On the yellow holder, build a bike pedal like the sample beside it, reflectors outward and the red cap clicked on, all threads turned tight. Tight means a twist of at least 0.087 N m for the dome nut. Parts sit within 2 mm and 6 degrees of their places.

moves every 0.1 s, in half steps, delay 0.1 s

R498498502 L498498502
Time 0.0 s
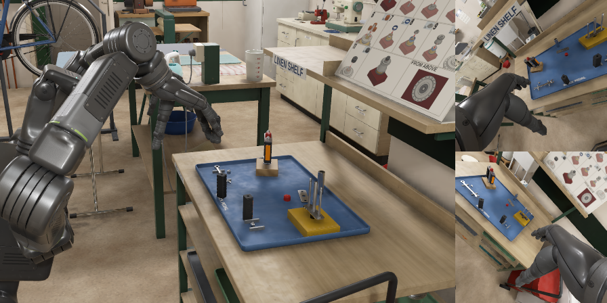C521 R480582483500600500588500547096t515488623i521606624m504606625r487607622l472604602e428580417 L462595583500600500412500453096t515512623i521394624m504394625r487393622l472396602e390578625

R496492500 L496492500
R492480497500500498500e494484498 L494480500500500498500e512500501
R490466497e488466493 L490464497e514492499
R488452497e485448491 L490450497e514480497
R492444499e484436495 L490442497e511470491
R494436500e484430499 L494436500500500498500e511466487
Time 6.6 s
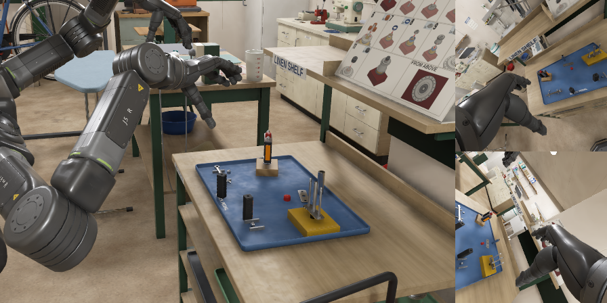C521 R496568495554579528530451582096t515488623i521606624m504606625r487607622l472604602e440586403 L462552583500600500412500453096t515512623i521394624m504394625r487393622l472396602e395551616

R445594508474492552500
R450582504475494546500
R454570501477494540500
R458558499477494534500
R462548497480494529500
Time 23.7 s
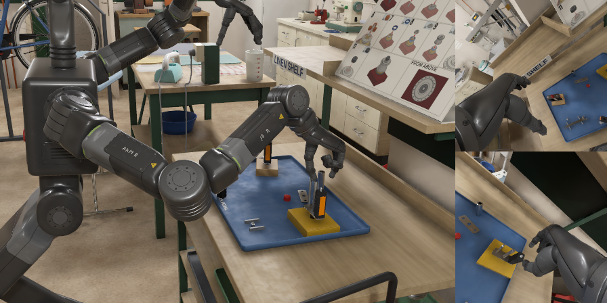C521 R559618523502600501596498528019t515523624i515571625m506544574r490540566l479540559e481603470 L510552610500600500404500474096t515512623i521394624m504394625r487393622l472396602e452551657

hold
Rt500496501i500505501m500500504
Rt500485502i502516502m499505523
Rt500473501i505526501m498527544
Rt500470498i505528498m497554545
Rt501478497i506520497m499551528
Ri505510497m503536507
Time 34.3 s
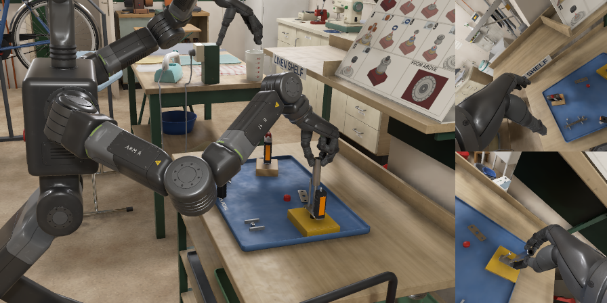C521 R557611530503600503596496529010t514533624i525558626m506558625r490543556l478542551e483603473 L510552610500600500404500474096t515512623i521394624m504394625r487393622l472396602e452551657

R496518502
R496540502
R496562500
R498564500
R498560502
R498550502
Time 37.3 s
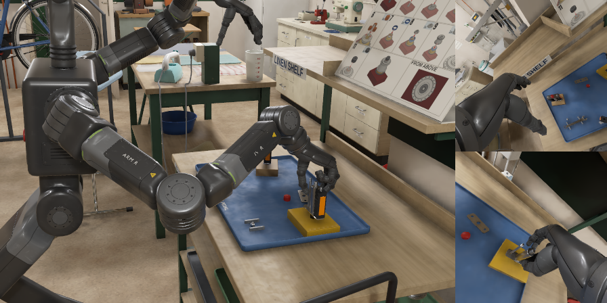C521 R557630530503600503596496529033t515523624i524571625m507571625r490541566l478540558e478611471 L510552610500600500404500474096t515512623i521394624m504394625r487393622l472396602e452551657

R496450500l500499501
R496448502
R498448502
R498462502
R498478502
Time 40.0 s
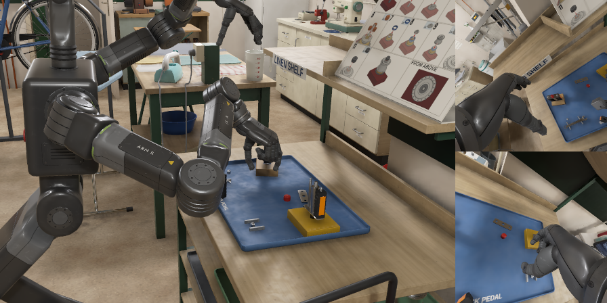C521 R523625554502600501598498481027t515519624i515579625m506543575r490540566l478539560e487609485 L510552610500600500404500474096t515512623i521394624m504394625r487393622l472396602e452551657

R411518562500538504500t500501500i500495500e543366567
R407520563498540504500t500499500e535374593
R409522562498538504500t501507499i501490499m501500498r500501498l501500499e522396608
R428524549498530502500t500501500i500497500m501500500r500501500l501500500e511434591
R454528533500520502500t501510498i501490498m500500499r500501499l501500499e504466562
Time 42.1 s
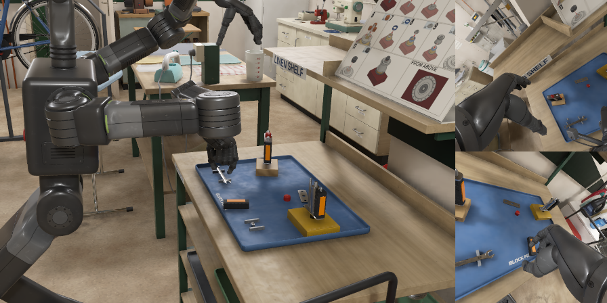C521 R499634572500600501588501453021t515522624i515572625m507543574r490540566l479539560e496577510 L510552611500600500404500474096t515512623i521394624m504394625r487393622l472396602e452551657

R520508471522420502500
R522508470524412504500
R524510472524410508500
R524512474521408510500
R526510476521410512500e437514395
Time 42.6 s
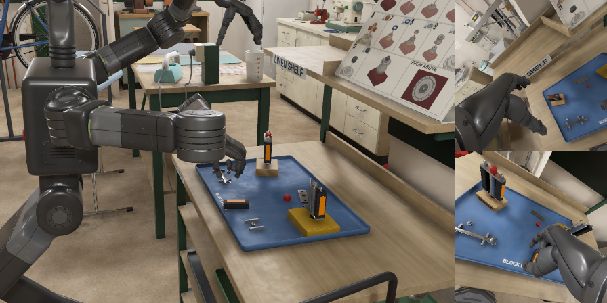C521 R503637566490598516598507518021t515522624i515572625m507543574r490540566l479539560e488578478 L510552610500600500404500474096t515512623i521394624m504394625r487393622l472396602e452551657

R524508478519420509500
R523504482519430509500
R521506483517434509500
R521506483515436509500
R519506485515436509500e505552508
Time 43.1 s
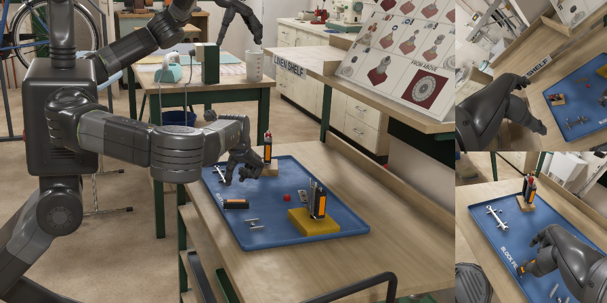C521 R508639561471594518568507573021t515522624i515572625m507543574r490540566l479539560e478581462 L510552610500600500404500474096t515512623i521394624m504394625r487393622l472396602e452551657

R519506485513432511500e516572525
R519510483513420515500e532574552
R521514485513418517500e543554573
R517520489513430515500
R511524493509452511500
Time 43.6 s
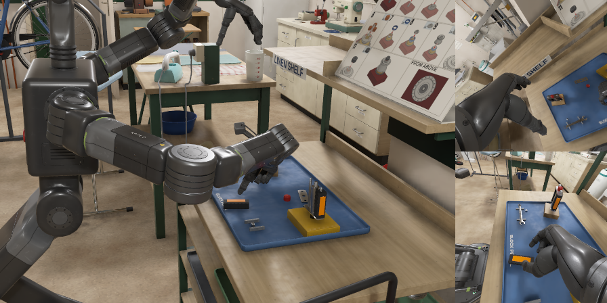C521 R513642556453588505515502599021t515522624i515572625m507543574r490540566l479539560e483594470 L510552610500600500404500474096t515512623i521394624m504394625r487393622l472396602e452551657

R502516494504474504500
R498504498
hold
hold
hold
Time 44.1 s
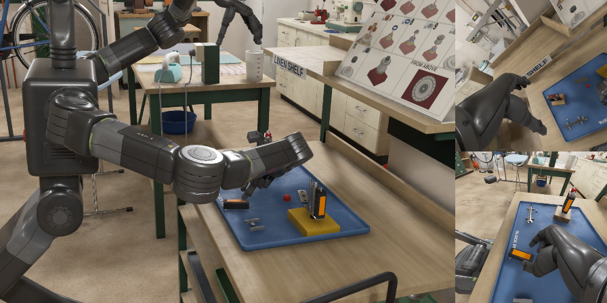C521 R514645555450586499498500600021t515522624i515572625m507543574r490540566l479539560e487598478 L510552610500600500404500474096t515512623i521394624m504394625r487393622l472396602e452551657

hold
hold
R500508502
R500516504
R500522504
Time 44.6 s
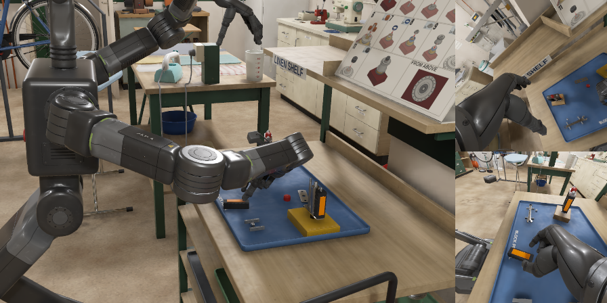C521 R514646555450586499498500600021t515522624i515572625m507543574r490540566l479539560e487598478 L510552610500600500404500474096t515512623i521394624m504394625r487393622l472396602e452551657

R500520502
R498520502
R498520502
R498520502
R498518500
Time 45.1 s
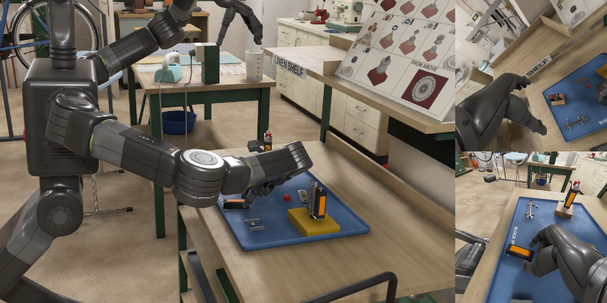C521 R515651556450586499498500600021t515522624i515572625m507543574r490540566l479539560e487601479 L510552610500600500404500474096t515512623i521394624m504394625r487393622l472396602e452551657

hold
hold
R498498502
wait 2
Rt500500501
hold
R496498502
hold
Rt500499500
hold
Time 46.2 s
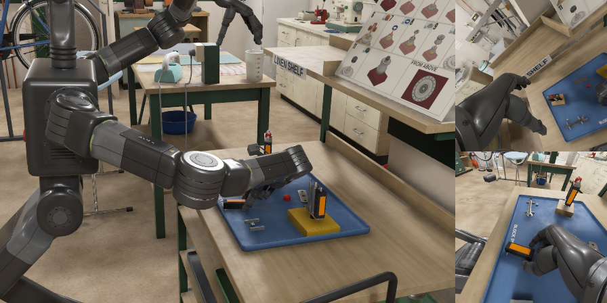C521 R514653556450586499498500600021t515521625i515572625m507543574r490540566l479539560e487602480 L510552610500600500404500474096t515512623i521394624m504394625r487393622l472396602e452551657

Rt500499500
hold
Rt500505500i500497501
hold
Rt500506500i500496500
Rt500506500i500494500
Rt500506500i500494500
Rt500507499i500495500
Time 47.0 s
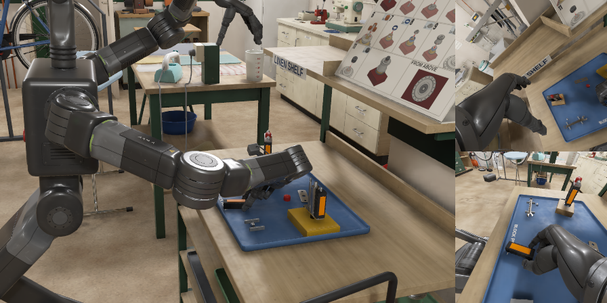C521 R514653555450586499498500600016t515525625i515567626m507543574r490540566l479539560e487602480 L510552610500600500404500474096t515512623i521394624m504394625r487393622l472396602e452551657

Rt499508499i500494500
Rt499507499i500493499
Rt499501499i500497499
Rt500508498i501491497m500500499r500500499l500500499
Rt501517494i503484494m500500497r500500497l501500497
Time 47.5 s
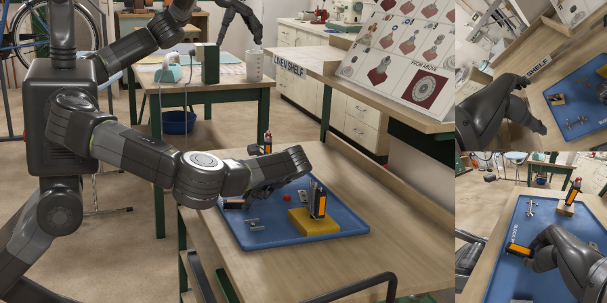C521 R514653556450586499498500600009t516528625i515562626m507543574r490540566l479539560e487602480 L510552610500600500404500474096t515512623i521394624m504394625r487393622l472396602e452551657

Rt501517495i503485495
R498494502t501519494i503485494m500500497r500500497
R498484502t500511497i501490497m500500497r500500497l501500497
R498468502500502498500t500510498i500491498m500500497
R498450502498504494500m500500497r500500497e499470486
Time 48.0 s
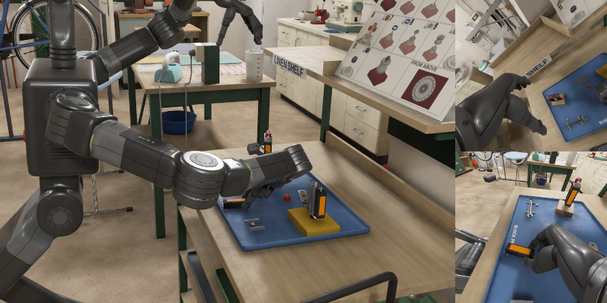C521 R514652556450586499498500600008t515530624i516561625m507543570r490540562l479539556e487602480 L510552610500600500404500474096t515512623i521394624m504394625r487393622l472396602e452551657

R508434495493514481500t501509498i501490497m500500497r500500497l500500498
R527424486489530463500m500500497l500500498
R544422477482544445500
R552426476475550436500m500500497r500501498l500501498
R554432476467554433500t502511497i502490497
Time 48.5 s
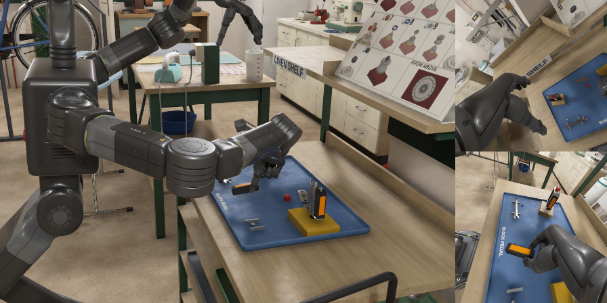C521 R521637553474597499521507598008t515529624i515561626m507543566r490540559l479539553e483591470 L510552610500600500404500474096t515512623i521394624m504394625r487393622l472396602e452551657

R554436480461554435500t502513496i502488496m500501498
R557436482457554435500t502515495i503486495r500501499l500501499
R559436482454554437500t502517495i503483494m500501499
R561438482452554436500t502519494i503481493r499501499
R562440480450556438500t502521493i503479492r499501499l500501500e538454579
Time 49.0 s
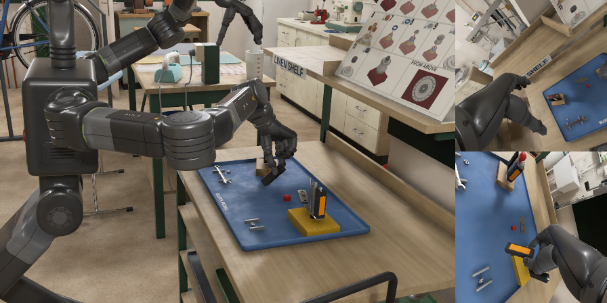C521 R537623546519593468565513575008t516530624i516561626m507545563r490541557l478541551e483577469 L510552610500600500404500474096t515512623i521394624m504394625r487393622l472396602e452551657

R564442481446556442500e543454601
R566444481442556448500r500502499e542460617
R555460486447550458500e536476617
R541482489458540469500
R523500492471526482500
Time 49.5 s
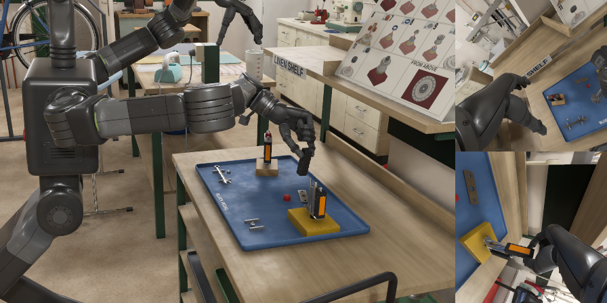C521 R552609540528559424593502536008t516530624i517561626m507545563r490543556l478542551e492567491 L510552610500600500404500474096t515512623i521394624m504394625r487393622l472396602e452551657

hold
R500500498494504498500t502514496i500486495
Rt502509498i499491497
hold
hold
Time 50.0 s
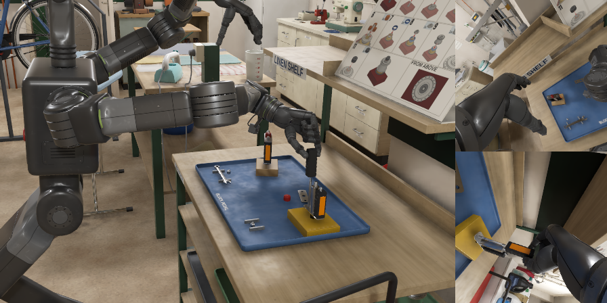C521 R554610539525550417596500528008t517530624i515561625m507545563r490543556l478542551e494568499 L510552610500600500404500474096t515512623i521394624m504394625r487393622l472396602e452551657

R500500500504500498500
R500500496508502497500
R498500494512502497500
R498500496510502497500
R498502498
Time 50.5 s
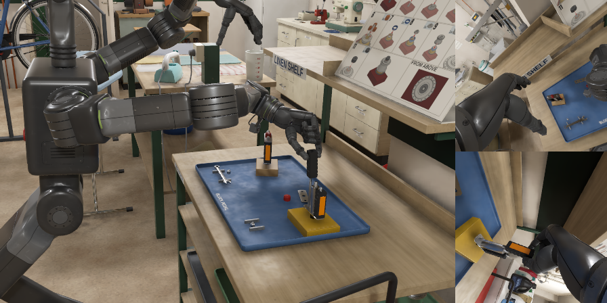C521 R554611538525554419596497528009t517529625i515561625m507545563r490543556l478542551e494569498 L510552610500600500404500474096t515512623i521394624m504394625r487393622l472396602e452551657

R498504500502500498500
R498504500
R498506500
R498508500t500511497i501490497
R498510500t501513496i502487496
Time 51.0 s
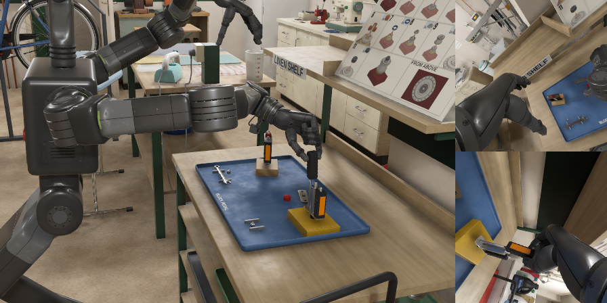C521 R555611538525555420596495527009t516530624i515562625m507545563r490543556l478542551e493569497 L510552610500600500404500474096t515512623i521394624m504394625r487393622l472396602e452551657

Rt502515496i502485495
Rt503516495i503483494
Rt504518494i504480492
Rt504520493i504478491
hold
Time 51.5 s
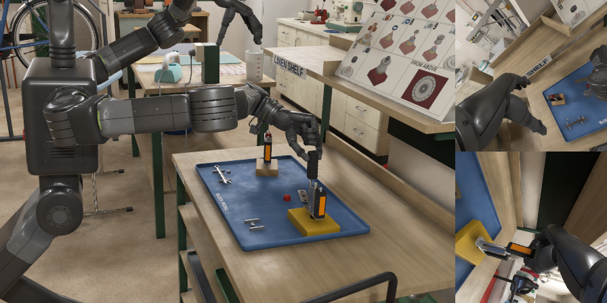C521 R555612538526555420596495527007t515531624i515562625m507545563r490543556l478542551e494570497 L510552610500600500404500474096t515512623i521394624m504394625r487393622l472396602e452551657

Ri503479492
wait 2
R496502500
R498498500
R498492500500500500500
R498490500
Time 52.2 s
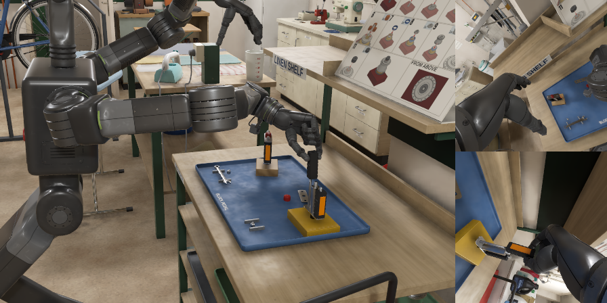C521 R555612539525555420596495527007t515531624i515562625m507545563r490543556l478542551e494570497 L510552610500600500404500474096t515512623i521394624m504394625r487393622l472396602e452551657

R498490500t503516495i503482493
Rt502510497i502488496
Rt501508498i501490497
hold
Rt500509498
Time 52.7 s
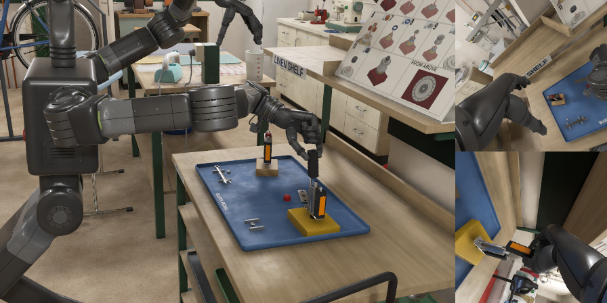C521 R555611538526555420596495527008t517530624i515561625m507545563r490543556l478542551e493569497 L510552610500600500404500474096t515512623i521394624m504394625r487393622l472396602e452551657

hold
hold
R496498502496496506500
R496498500491494511500
R496498500491492515500
R498498500491494513500
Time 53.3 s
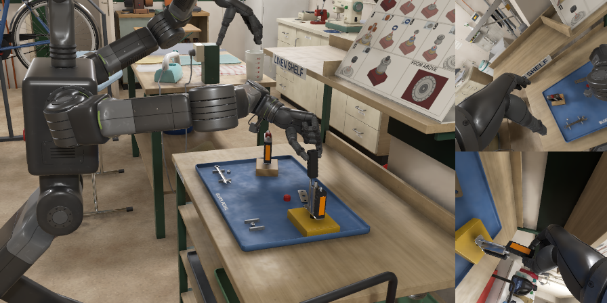C521 R555611538525554419596499529009t517529624i515561625m507545563r490543556l478542551e493569497 L510552610500600500404500474096t515512623i521394624m504394625r487393622l472396602e452551657

R498500500495496510500
R498504502498498504500
R498506500
R498506500t499510497
R498506500
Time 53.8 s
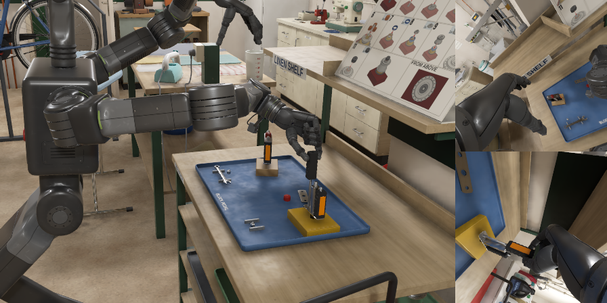C521 R555612538524552418594507532009t517529624i515561625m507545563r490543556l478542551e493569497 L510552610500600500404500474096t515512623i521394624m504394625r487393622l472396602e452551657

R496506502
hold
hold
R498498500
hold
hold
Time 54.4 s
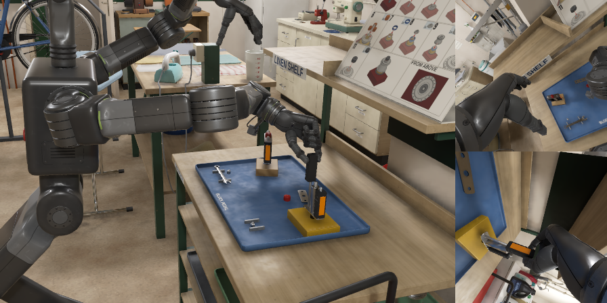C521 R555613538524552418594506532009t516530624i515562625m507545563r490543556l478542551e494570498 L510552610500600500404500474096t515512623i521394624m504394625r487393622l472396602e452551657

hold
R498518500
R498540500e504518504
R498560500e505524508
R498562500500502500500
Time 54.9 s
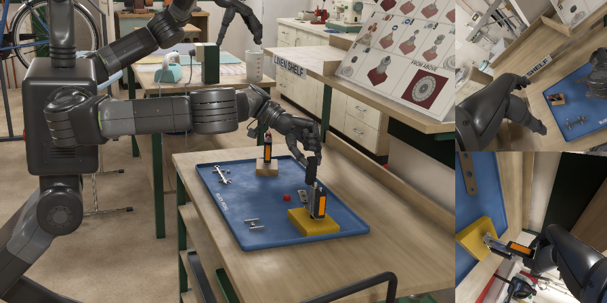C521 R555617538524552418594507532009t516530624i515562625m507545563r490543556l478542551e494571498 L510552610500600500404500474096t515512623i521394624m504394625r487393622l472396602e452551657

R498558502
R498550502500502500500
R498536502
R498524500
R498512500
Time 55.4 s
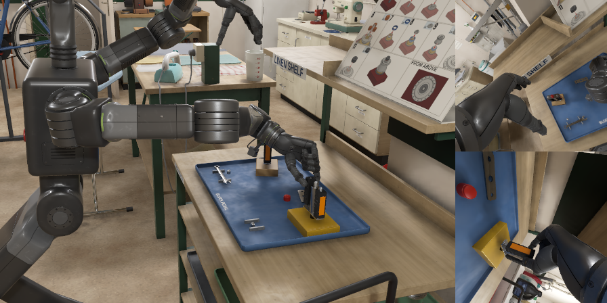C521 R555630538523552418595507531009t516529624i515561625m507545563r490543556l478542551e495578500 L510552610500600500404500474096t515512623i521394624m504394625r487393622l472396602e452551657

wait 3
Rt500505499i501495499
Rt501500500i500499500
Rt500499500i500501500
Rt500498500i500502500
Rt500498500i500502500
R498496500t500498500i500503500
Rt500495500i500507500m500499504r500498504l501498502
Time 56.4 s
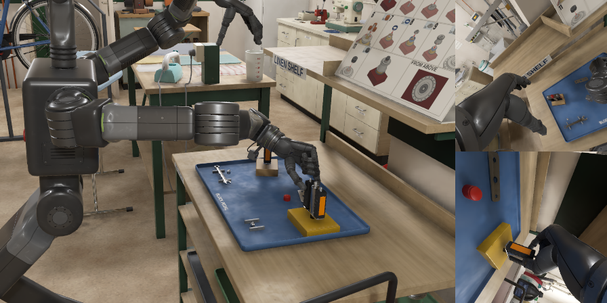C521 R555632538523552418595507531012t516527624i515564626m507545563r490543556l478542551e495579500 L510552610500600500404500474096t515512623i521394624m504394625r487393622l472396602e452551657

Rr500499503l501497503
Rt500497500m500500506r500498507l500498505
Rm499500506r500500504l500499504
Rt499500500m499500506r500500504
Rm499500505r500500502l501500502
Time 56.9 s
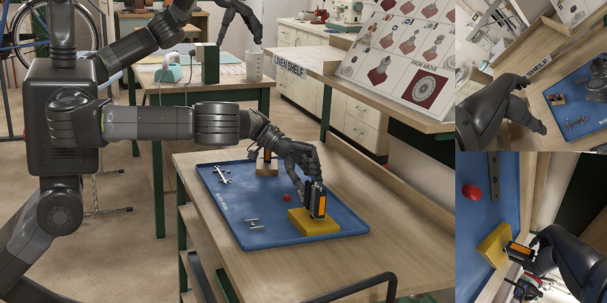C521 R555632538523552418595507531020t516522624i515571626m507544569r490541562l478539556e495579500 L510552610500600500404500474096t515512623i521394624m504394625r487393622l472396602e452551657

R498488500m500500502r500500502
R498474500m500500502r500500502l501500502
R496458500r500500502l500500502
R496450502r500499501
R496448502r500499501e496472496
